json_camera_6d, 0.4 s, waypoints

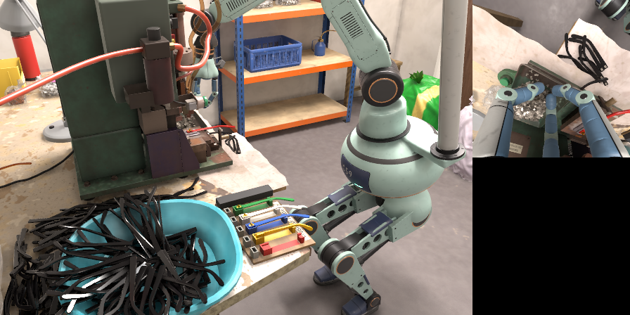R -113 -173 1322, -9 89 44, 39 44 -81, 11, tips 0 -21 147, 9 5 146, -8 4 146. Base. Camera 593, -3 -87 -49
{"arm": {"position": [-0.113, -0.173, 1.322], "rotation": [0.915, -0.096, 0.391, 0.392, 0.438, -0.809], "gripper": 0.011, "thumb": [0.000, -0.021, 0.147], "index": [0.009, 0.005, 0.146], "middle": [-0.008, 0.004, 0.146]}, "base": [0.000, 0.000, 0.000]}

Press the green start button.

{"arm": {"position": [-0.180, -0.184, 1.376], "rotation": [0.916, -0.093, 0.391, 0.390, 0.444, -0.807], "gripper": 0.011, "thumb": [0.000, -0.021, 0.147], "index": [0.009, 0.005, 0.146], "middle": [-0.008, 0.004, 0.146]}, "base": [0.000, 0.000, 0.000]}
